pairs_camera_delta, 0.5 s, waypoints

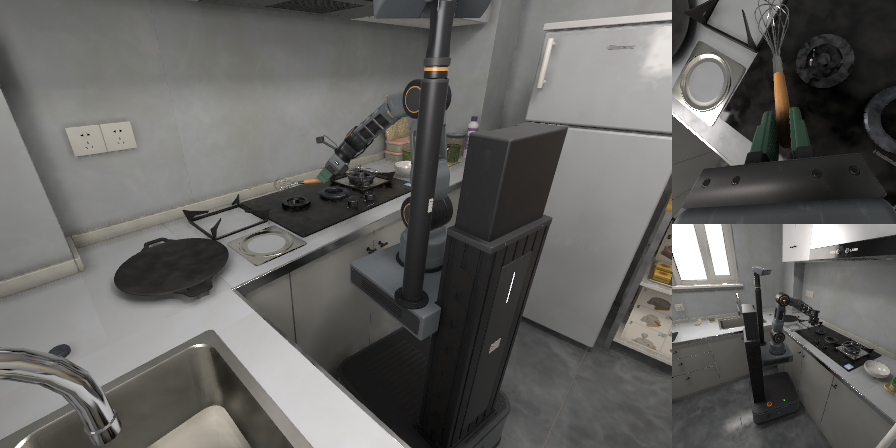R -49 -175 1212, -66 67 33, 10 -36 93, 17. Base. Camera 512, -1 -90 -44

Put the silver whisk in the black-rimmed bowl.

position x=+103 y=-44 z=+63 rotation rx=-0.8 ry=+14.2 rz=+3.0 grip=-17 | base forward=+0 left=+0 turn_left=+0.0
